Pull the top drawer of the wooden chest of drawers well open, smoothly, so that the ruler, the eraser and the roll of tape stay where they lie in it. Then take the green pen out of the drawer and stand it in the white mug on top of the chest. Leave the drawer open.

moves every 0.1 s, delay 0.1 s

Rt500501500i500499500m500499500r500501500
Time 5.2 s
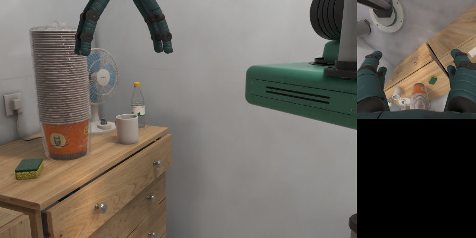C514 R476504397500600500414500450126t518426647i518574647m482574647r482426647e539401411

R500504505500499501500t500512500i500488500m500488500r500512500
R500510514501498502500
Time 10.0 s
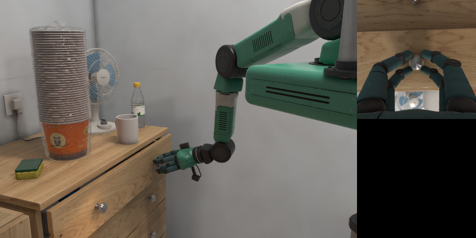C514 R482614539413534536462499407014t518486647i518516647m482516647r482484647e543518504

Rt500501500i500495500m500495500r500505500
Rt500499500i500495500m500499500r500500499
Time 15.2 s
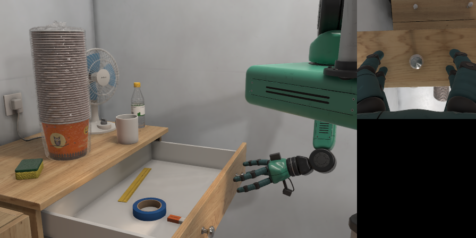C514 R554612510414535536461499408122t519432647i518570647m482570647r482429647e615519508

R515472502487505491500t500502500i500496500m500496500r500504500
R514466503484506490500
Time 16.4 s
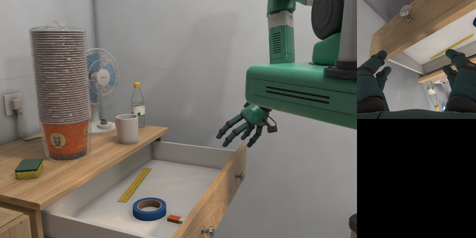C514 R545583518453584527424477439113t519435647i518564647m482565647r482436647e577458514

R462497505490514489500
R461504503490515489500
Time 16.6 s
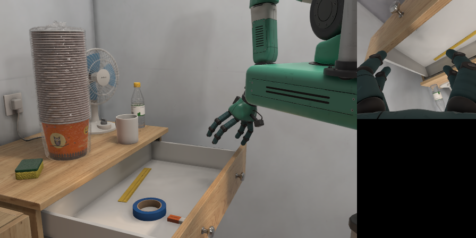C514 R538582519462589525417479448113t519435647i518564647m482565647r482435647e564452510

R462511502491516490500
R465519499491516490500
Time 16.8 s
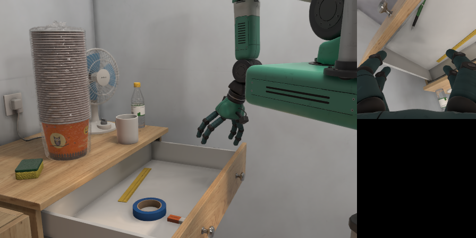C514 R531584520471593522411482459113t519435647i518564647m482565647r482435647e552449505

R469525496490516491500
R474531493490517492500
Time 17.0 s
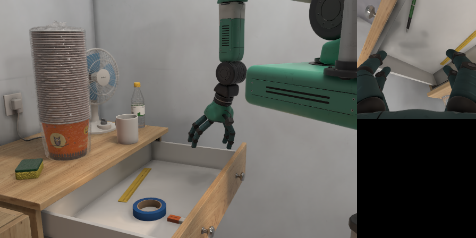C514 R524588520480596519406486470113t519435647i518564647m482565647r482435647e543451502

R481535491490517492500
R488536490490516492500
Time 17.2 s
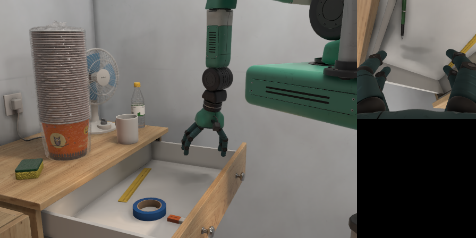C514 R519594518487598514402490483113t519435647i518564647m482565647r482435647e535456500

R493536488490516493500
R497531488492514494500
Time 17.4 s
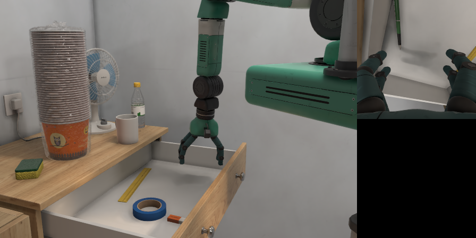C514 R517602516494600508400495494113t519435647i518564647m482565647r482435647e530463499

R499524490494510496500
R500514494496506498500
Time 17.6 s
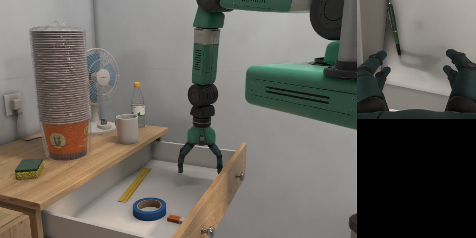C514 R517608513499600503400498504113t519435647i518564647m482565647r482435647e527470499

hold
R501501500
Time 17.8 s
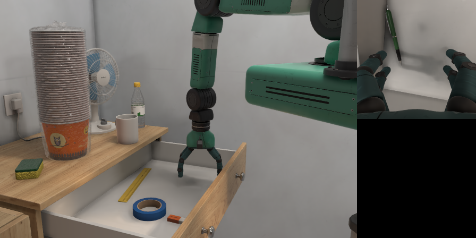C514 R517610512500600500400500508113t519435647i518564647m482565647r482435647e526473499

hold
hold
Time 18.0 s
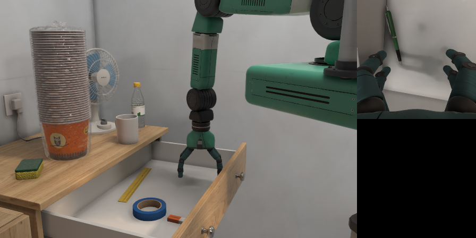C514 R517610512500600500400500508113t519435647i518564647m482565647r482435647e527474499

R500506500500498500500
R500512499500496500500
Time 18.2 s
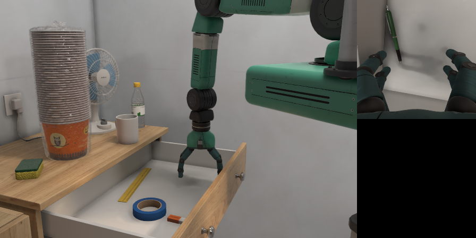C514 R517610512500600500400500508113t519435647i518564647m482565647r482435647e527474499

R500518499500495500500
R499520499500496500500
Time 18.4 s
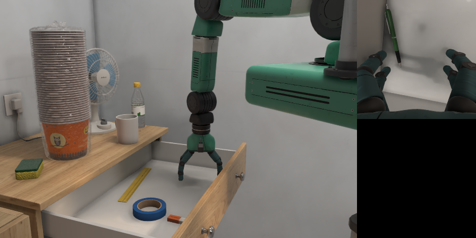C514 R517613512500600500400500504113t519435647i518564647m482565647r482435647e526476499

R500518499
R499512500500499500500
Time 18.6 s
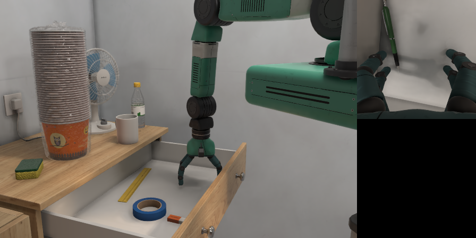C514 R517618511500600500400500502113t519435647i518564647m482565647r482435647e526480500

R495505501
R490502500
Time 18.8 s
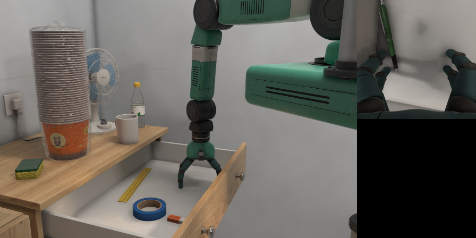C514 R517620512500600500400500501113t519435647i518564647m482565647r482435647e526482500

R484501500
R480500500
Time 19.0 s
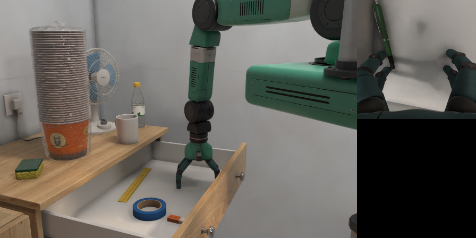C514 R514620512500600500400500502113t519435647i518564647m482565647r482435647e525483499

R479500500
R479499500
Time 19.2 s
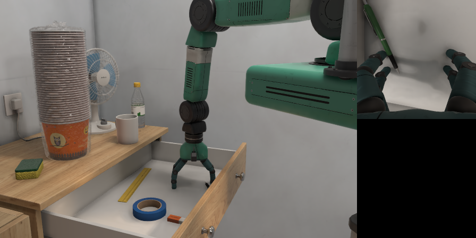C514 R510620512500600500400500501113t519435647i518564647m482565647r482435647e523484497

R483500500
R489500500
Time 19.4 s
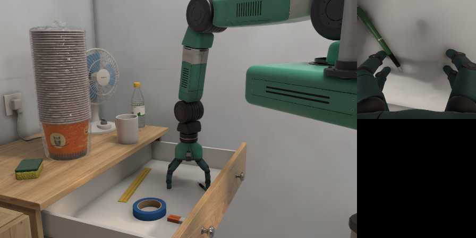C514 R506620512500600500400500501114t519435647i518564647m482565647r482435647e521484496

hold
hold
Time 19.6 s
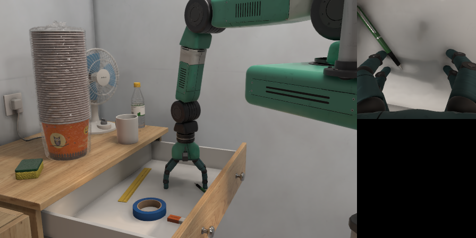C514 R504620512500600500400500501114t519435647i518564647m482565647r482435647e520485495

R500500500
hold
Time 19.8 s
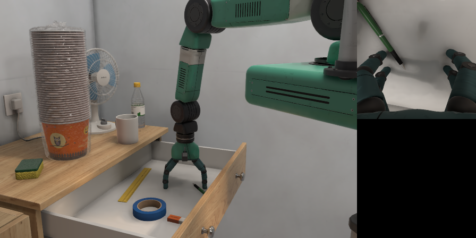C514 R504620512500600500400500501114t519435647i518564647m482565647r482435647e519485494

hold
R502498500t500510500i500492500m500492500r500508500
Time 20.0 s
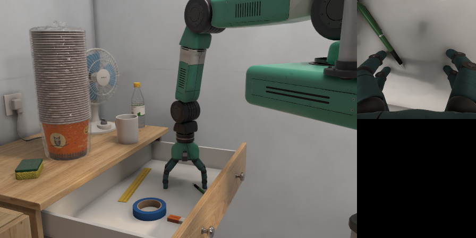C514 R504620512500600500400500501114t519435647i518564647m482565647r482435647e519485495

R504497500t500514500i500489500m500488500r500511500
R506496500i500489500m500488500r500511500
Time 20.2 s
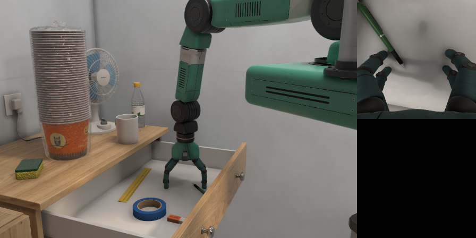C514 R505620512500600500400500501104t519441647i518560647m482561647r482439647e520485495

R506496500i500489500m500488500r500511500
R506496500t500503500i500489499m500488498r500511499
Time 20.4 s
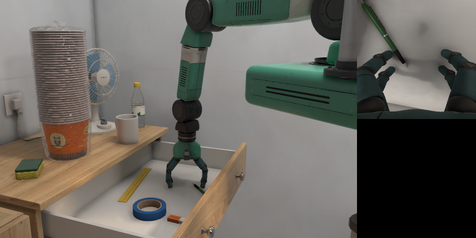C514 R506619511500600500400500501089t519448647i518553647m482553647r482446647e520484495

R506497500t500503500i500489495m500488494r500511496
R506497500t500506500i500488490m500487488r500512490
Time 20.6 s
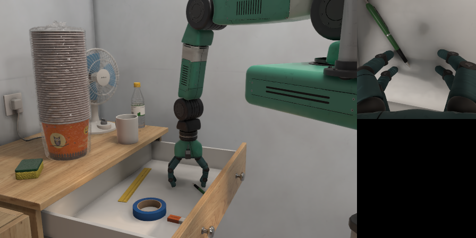C514 R507618511500600500400500501080t519450647i518546646m482545646r482453646e521483495

R505497500t500508497i500487485m500488486r500513485
R506497500t500509494i500489489m500489490r500511488
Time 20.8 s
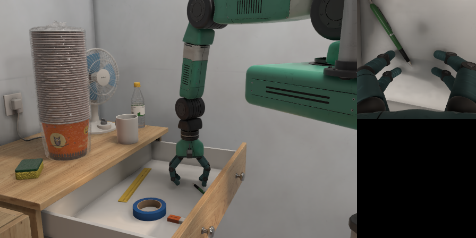C514 R508617512500600500400500501068t519453647i518537640m482536638r482462640e521482496

R506498500t500508491i500490494m500490496r500510494
R506499500t500511487i500490498m500490499r500510498
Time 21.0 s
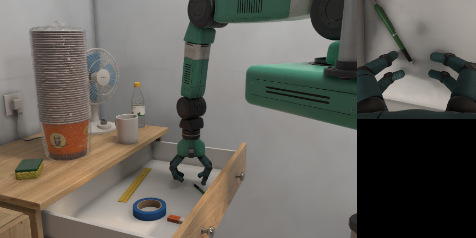C514 R510617511500600500400500501054t518460643i518530632m482529631r482470631e522481496

R505500500t500511489i500494499m500494499r500506499
R505500500t500508494i500495500m500495500r500505500
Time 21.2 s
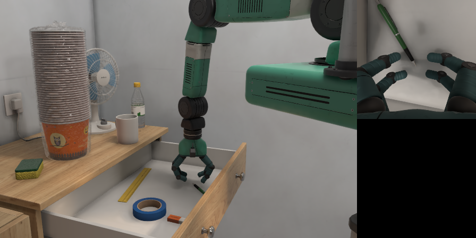C514 R511617511500600500400500501041t518467634i518524631m482523631r482475631e522481497

R506500500t500506498i500497500m500498500r500504500
R506500500t500507500r500503500
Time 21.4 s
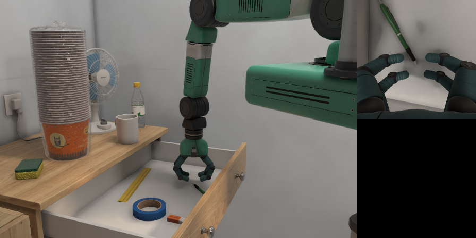C514 R512617512500600500400500501034t518472631i518522631m482521631r482477631e523481497

R506500500t500505499i500497498m500497498r500503498
R505500500t500509496i500488494m500488494r500511494
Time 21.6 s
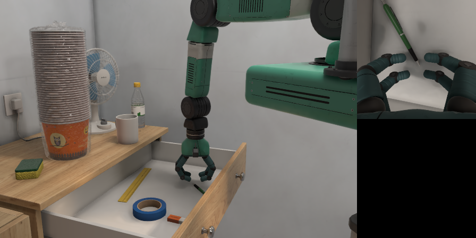C514 R513617511500600500400500501028t518476631i518521631m482521631r482479631e524480498

R506500500t500501499i500496499m500496499r500504499
R506500500t500505498i500492497m500492497r500509497
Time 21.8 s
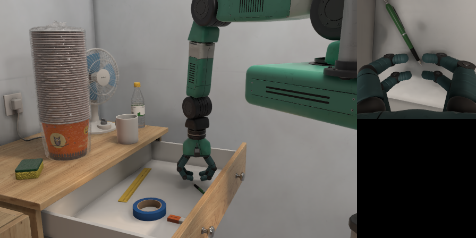C514 R514617511500600500400500501018t518481628i518515627m482514628r482485627e524480498

R506500500t500498502i500506503m500507503r500494503
R505500500t500499502
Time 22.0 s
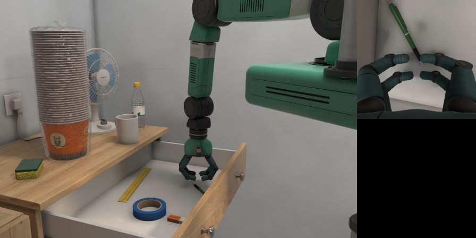C514 R515617512500600500400500501015t518482628i518513627m482513627r482487627e525480499

R505500500i500507503
hold
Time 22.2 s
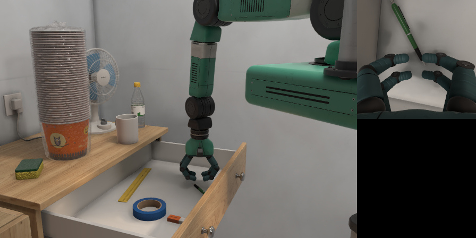C514 R516617511500600500400500501022t518480630i518518630m482518630r482482630e525480499

hold
hold
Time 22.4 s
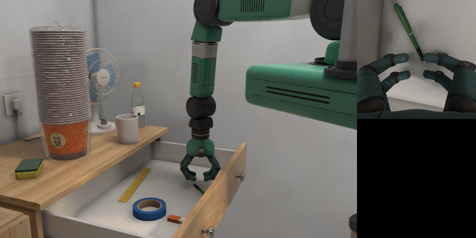C514 R517617511500600500400500501024t518480631i518520630m482520630r482480630e526480499

hold
R499502498500494500500t500502500
R498505497500488500500t500505499i500496499m500496499r500504499
R497507497500485500500t500502500i500498500m500498500r500502500
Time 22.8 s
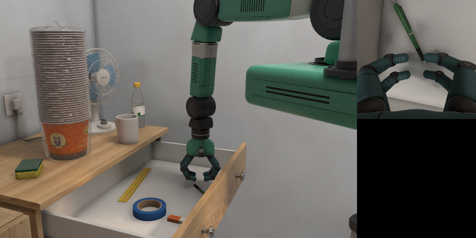C514 R517617511500600500400500499024t518480631i518520630m482520630r482480630e526480499

R497506497500485500500t500504498i500494498m500494498r500505498
R497506497500484500500t500498500i500500501m500500501r500499500
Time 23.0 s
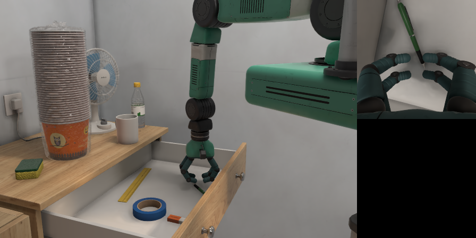C514 R516618511500600500401500489019t518483630i518518630m482518630r482482630e525481499

R497506496500484500500t500499501i500501501r500499501
R497507497500484500500
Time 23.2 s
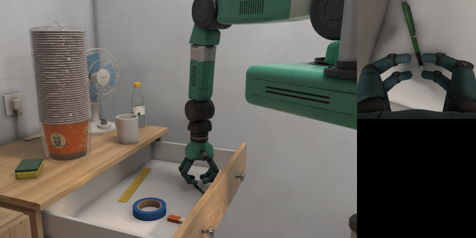C514 R516619510500600500402500478016t518484629i518516630m482516629r482484629e525482499

R497507497500486500500
R498508498500491500500
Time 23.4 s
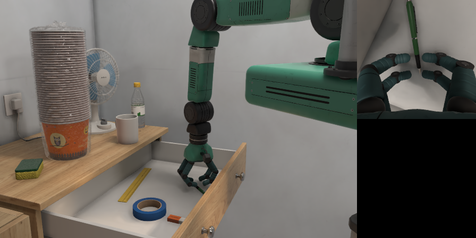C514 R515621509500600500406500467019t518482631i518517631m482518631r482482630e524484498

R499509499
R500509500
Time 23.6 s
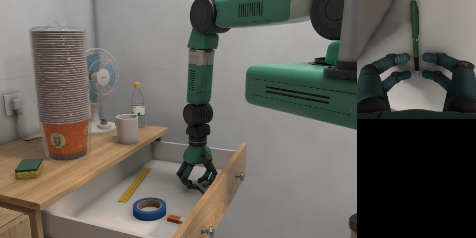C514 R514622509500600500408500460019t518482631i518518631m482518631r482482630e523485498

R500506500
R500503500
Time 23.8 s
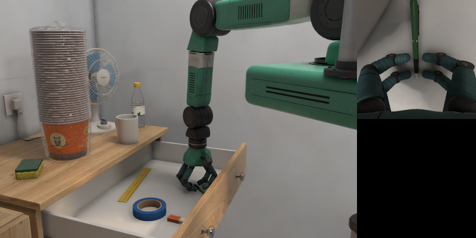C514 R514624509500600500409500460019t518482631i518518631m482518631r482482630e523487498

hold
hold
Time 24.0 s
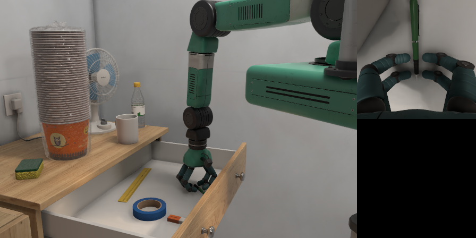C514 R514625509500600500408500460019t518483630i518518630m482518630r482482630e523488498

Rt500505500i500495500m500495500r500505500
hold
Ri500495500m500495500
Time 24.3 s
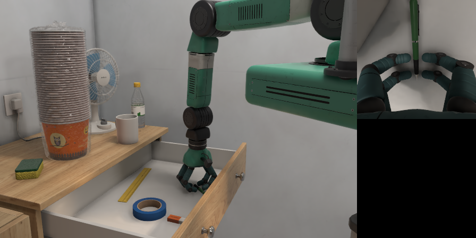C514 R514625509500600500408500460014t518485630i518516630m482516630r482484630e523488498

Rt500503500i500495500m500495500r500504500
Ri500496500m500496500r500504500
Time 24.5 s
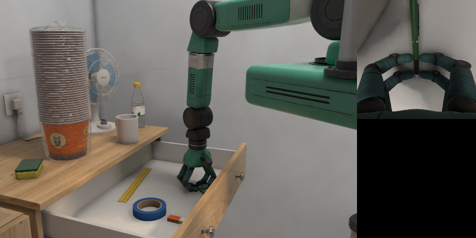C514 R514625509500600500408500460009t519487630i518513630m482513630r482486630e523488498

Rt500503501i500496501m500496501r500504501
Rt500498500i500501500m500496500r500504500
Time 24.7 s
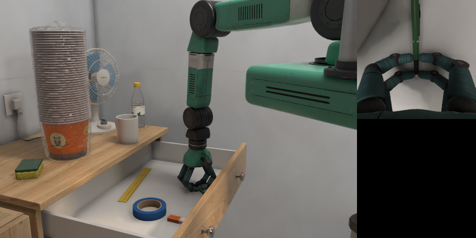C514 R514625509500600500408500460007t519488630i518511630m482511630r482489630e523488498

Rt500500499i500498499m500498499r500502499
Rt500503497i500494496m500495496r500505496
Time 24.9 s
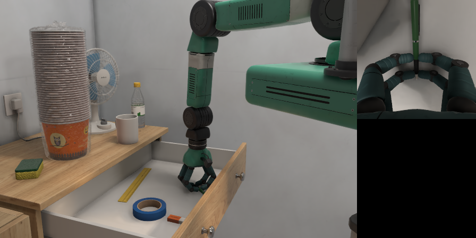C514 R514624509500600500408500460007t519488630i518511631m482510631r482489631e523487498

Rt500506497i500490495m500492495r500508495
Rt500506497m500491495r500509495
